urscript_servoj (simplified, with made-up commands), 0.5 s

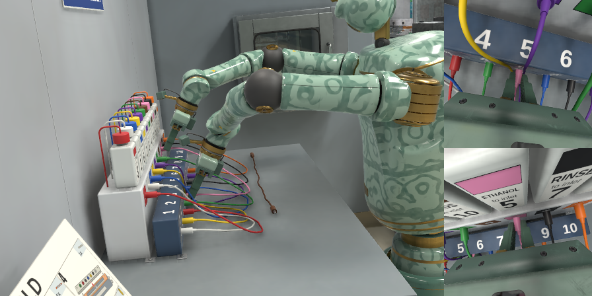R joints 116 18 -112 65 -109 65 -155, 728 -126 143, 50 7 -86, 14 -99 0, 12. L joints 114 8 -120 82 -126 71 -108, 634 41 47, 49 6 -87, 13 -99 0, 12. Torso joints 235. Base. Camera 374 1320 504, 12 -96 -25, -99 -10 -9
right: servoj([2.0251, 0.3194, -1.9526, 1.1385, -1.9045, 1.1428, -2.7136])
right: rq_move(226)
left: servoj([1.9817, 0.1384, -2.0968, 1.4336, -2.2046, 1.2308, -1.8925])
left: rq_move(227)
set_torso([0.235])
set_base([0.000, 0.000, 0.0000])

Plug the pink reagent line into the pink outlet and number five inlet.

right: servoj([1.9933, 0.2843, -1.9361, 1.0471, -1.8870, 1.1146, -2.7627])
right: rq_move(254)
left: servoj([1.9619, 0.1228, -2.1014, 1.3655, -2.2051, 1.2091, -1.9229])
left: rq_move(255)
set_base([0.000, 0.000, -0.0005])
